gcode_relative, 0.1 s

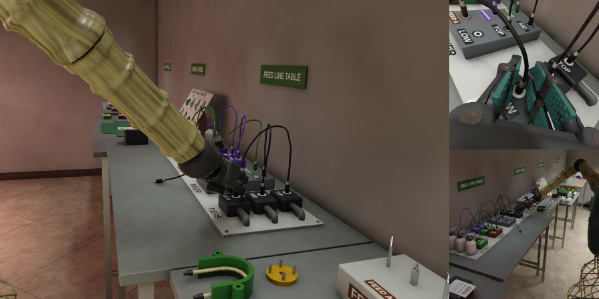R 749 -527 81, 75 45 -48, 51 -86 -1, 20. Camera 215 -1279 378, 54 82 -22, 84 -54 4

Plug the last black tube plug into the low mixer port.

G91 G1 X-1.7 Y-1.9 Z0.6 A0.0 B0.0 C0.0 S26.3
